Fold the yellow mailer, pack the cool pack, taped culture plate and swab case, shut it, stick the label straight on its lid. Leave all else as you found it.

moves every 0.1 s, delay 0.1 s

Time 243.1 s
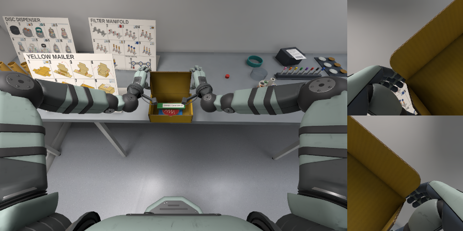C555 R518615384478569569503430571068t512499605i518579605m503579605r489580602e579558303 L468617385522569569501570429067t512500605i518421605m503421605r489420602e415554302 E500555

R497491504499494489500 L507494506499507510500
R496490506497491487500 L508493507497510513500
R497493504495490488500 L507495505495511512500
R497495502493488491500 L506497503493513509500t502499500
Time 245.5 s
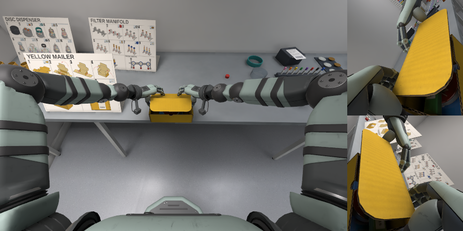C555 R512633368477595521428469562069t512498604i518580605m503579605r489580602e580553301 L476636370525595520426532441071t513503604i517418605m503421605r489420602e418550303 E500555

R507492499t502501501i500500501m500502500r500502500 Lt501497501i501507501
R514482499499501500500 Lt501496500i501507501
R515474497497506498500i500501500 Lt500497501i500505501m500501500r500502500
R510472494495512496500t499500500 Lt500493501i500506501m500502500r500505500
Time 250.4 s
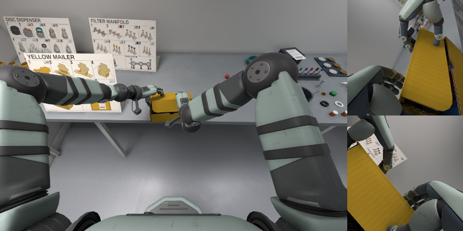C555 R503632364491582557488442581041t510512604i517565606m503565605r490563602e543547306 L476636370524595520426531440066t512501604i517421605m503423605r489427602e418551303 E500555

R499500502502498501500
hold
R500500501t504502501
R500500501t504503501
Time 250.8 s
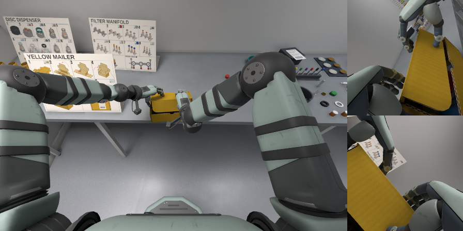C555 R503632364489580559486440579044t511510604i517567605m503566605r490567602e542546305 L476636370524595520426531440067t512502604i517421605m503423605r489427602e418551303 E500555

hold
Rt502501500i500497500m500497500r500497500
R499500501t501503500i500498500m500499500r500494500
R499499502t501508499i500496499m500498499
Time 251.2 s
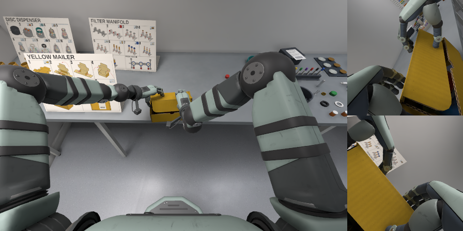C555 R503632365489580559486440579043t512510605i517566605m503565605r490566602e542546305 L476636370524595520426531440067t512502604i517421605m503423605r489427602e418551303 E500555

R499499503t501509499i500497499m500498499r500496500
R500498503i500497500r500497500
R500498503r500499500 Lt500499500
R500498502r500498500
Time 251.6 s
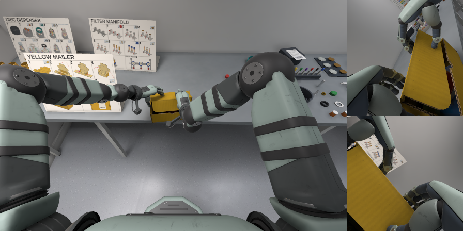C555 R503632365489580559486440579039t511512604i517564605m503564605r489562602e542546305 L476636370524595520426531440067t513502604i517421605m503423605r489427602e418551303 E500555

hold
Rt502508499i500496499m500498500
Rr500498499
Rm500498500
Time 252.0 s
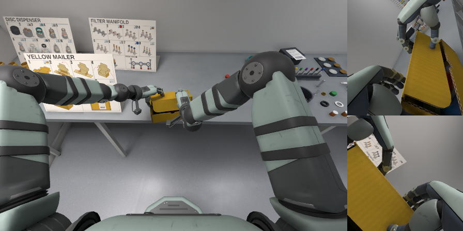C555 R503631366489580559486440579037t511513604i517563605m503563604r489561603e541546305 L476636370524595520426531440067t513502604i517421605m503423605r489427602e418551303 E500555

L500500498501500499500
L500502497505500494500
Ri500498500 L499504497508500490500
Rt502508500i500497500m500498500 L498504497510501488500
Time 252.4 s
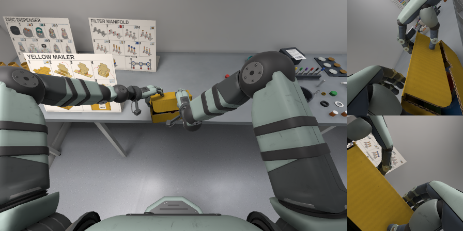C555 R502631366489580559486440579036t511514604i517562605m503562605r489561602e541546305 L476636369527594522427535441067t513502604i517421605m503423605r489427602e416552303 E500555

L498504497510501488500
L498504496510500488500
R500500500t502507499 L498503497509500489500
R500500502
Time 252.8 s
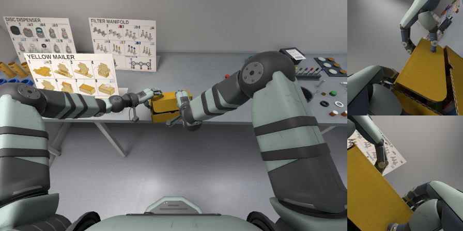C555 R503631366489580559486440579035t511514605i517562605m503562605r489561602e541546305 L476638369543584534435555447067t512502604i517421605m503423605r489427602e411563302 E500555

R499500504 L501504500502500498500
R500500505t502506500 Li500498500m500497500r500493500
R500500504t502504500i500498500
Ri500499500 L501503500t501502500r500494500
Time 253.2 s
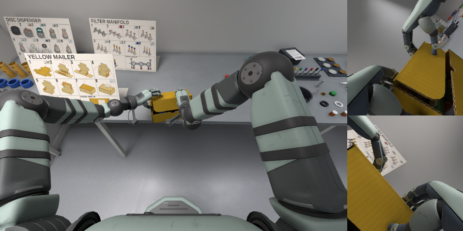C555 R502631368490580559486440579034t511515604i517561605m503562605r489561602e541546306 L475638369547580538438560450065t512499604i518421605m503422605r489426602e409566302 E500555

Rt502503500r500500501 Lt501503500
Rt502502500i500501500m500499500 Lt501504500
hold
R499502500501500500500m501500500r500499500 Lt501505500
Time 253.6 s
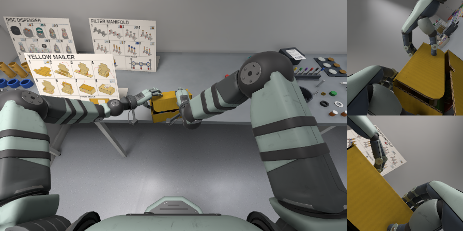C555 R502631368490580559486440579035t511514605i517562605m503561605r489561603e541546306 L475638369547580538438560450066t512499605i518420605m503420605r489420602e409566302 E500555

R500505499504500501500
R500507498506500502500t503503500r500498499 Lt502505500
R500509498507500502500t503504500i500499500m499499500 Lt502505499
R500509498507500501500t503506499i500498499m499498499 Lt502506499
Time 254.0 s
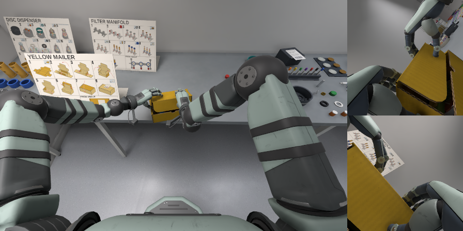C555 R502632368489577563487436576035t510514604i517562605m504562605r489560602e540548307 L475637369547580538438560450067t512499605i518420605m503420605r489420602e409566303 E500555

R500510497508500501500r500499500
R501508497507500502500
R500506498t503505500i500498500 L501504499t502506499
Rt503506500i500497500m500498500
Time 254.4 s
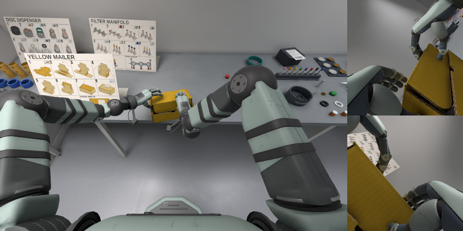C555 R503635367487570570488429569033t511515604i517561605m503561605r489560602e540555308 L475637369547580538438560450067t512500605i518420605m503420605r489420602e409566302 E500555

Lt503507499
R500501500
R500502500t503505500i500498500
R500504499502500501500t503503500i500499500m500499500
R500505498t503502500r500499500 L499503498
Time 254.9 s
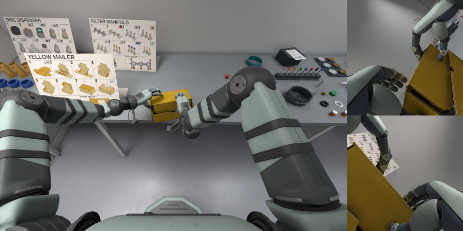C555 R502635367487570570488428569033t511516604i517561605m503561605r489560602e539555308 L475637369547580538438560450067t512500605i518420605m503420605r489420602e409566302 E500555

R500504498498499500500t503501500i500501500 L495499497
R501501498492499498500 L488493494t503508498
R501499498486498497500m501500500 L478483490
R501497498483498496500t502504500i500499500m500499500 L471474487t499500500
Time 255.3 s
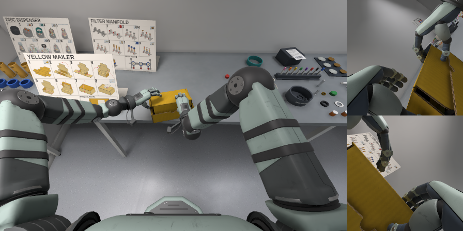C555 R502637366487572568487431571035t511514605i518562605m503562605r489561602e538554307 L473636368547580538438560450071t514504604i518420605m503420605r489420602e407565301 E500555

R501496497482498496500t501507499i500497499m500498499 L466470485t498496501e472479476
R502496497482498496500t500506499i500497500m500498500 L470473487t498495501
R502498497481498496500t500499500i500500501m500501500r500503500 L483484492
R502500497481498496500i500501501 L496495497500500500500t499498500
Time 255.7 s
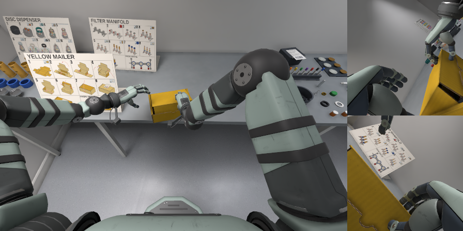C555 R503636365490587548481451585030t513519604i518562605m503562605r489560602e537542303 L460626363547580538438561450071t513503604i518420605m503420605r489420602e397556292 E500555

R502503498482497496500
R502506498482497496500m500499500
R502509497484497496500
R502512496486497497500i500499499m500498500
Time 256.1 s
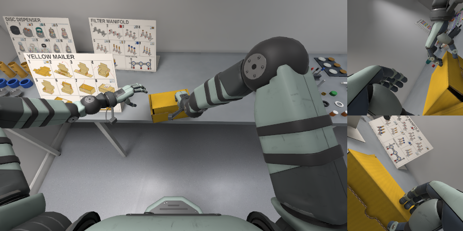C555 R503637363494598521475478594034t513517604i518563606m503564605r489563602e539537301 L459625362547580538438561450069t513501604i518420605m503420605r489420602e396555291 E500555

R502514496489498497500
R502513497492498498500
Rm500497500
hold
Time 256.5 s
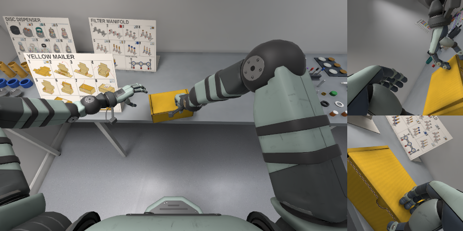C555 R504642362498600508472492596034t513516604i518562605m503564605r489563602e539539302 L459625362547579538438561450069t513501604i518420605m503420605r489420602e396555291 E500555

hold
hold
Rm500498500
hold
L502498499
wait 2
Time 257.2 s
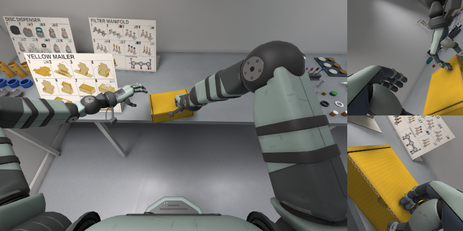C555 R504642362498600507471493596033t513516604i518562605m503562605r489563602e540539302 L459624362547579538438561450069t513501604i518420605m503420605r489420602e396555291 E500555

hold
R504481500501500500500m501499500
R510463502502499501500
R525461507505498502500m500501500
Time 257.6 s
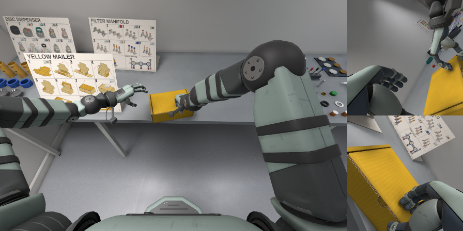C555 R504640362498600507471493595032t513516604i518562605m503561605r489563602e540537301 L459624362547580538438561450069t513501604i518420605m503420605r489420602e396555290 E500555

R541472511507496503500 L501499498
R550479515509495503500
R553480516509495504500
R552479516509495504500
